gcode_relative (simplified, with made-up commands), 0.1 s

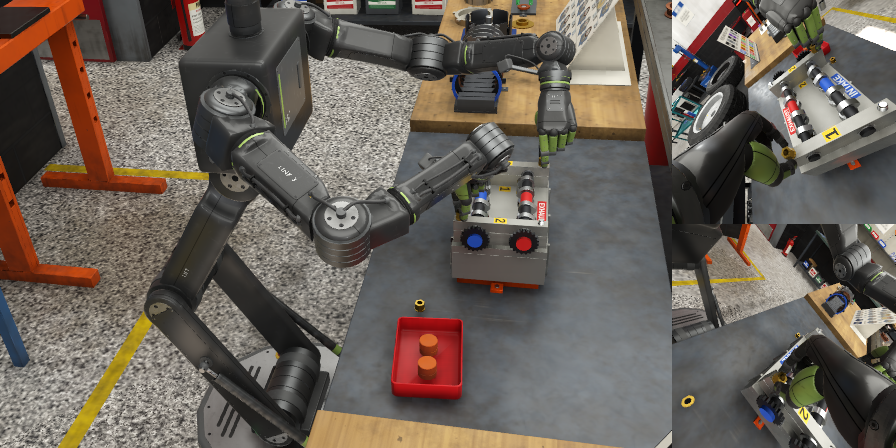R 449 -108 167, 0 0 -100, -37 93 0, 2, tips 14 34 123, 16 60 125, 7 44 70, -10 40 62, -21 39 56. L 599 110 167, 0 0 -100, -8 100 0, 11, tips 17 -30 124, 15 -65 125, 7 -45 63, -10 -41 56, -22 -41 51. Base. Camera 559 -1371 1026, -23 79 -57, 97 22 -7

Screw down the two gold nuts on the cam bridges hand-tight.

T1 G91 G1 X0.8 Y-0.4 Z0.3 A0.1 B0.1 C-10.9 S0.0
T1 M100 (thumb) -1.1 -6.1 4.0
T1 M100 (index) -1.6 5.0 5.1
T1 M100 (middle) 0.0 0.1 -1.8
T1 M100 (ring) 0.0 0.1 -1.6
T1 M100 (little) -0.4 -0.7 -1.3
T2 G91 G1 X-1.0 Y-0.4 Z-0.1 A0.1 B0.0 C11.2 S12.2
T2 M100 (middle) 0.0 1.0 3.0
T2 M100 (ring) 0.0 -0.9 3.0
T2 M100 (little) -1.0 0.0 3.0
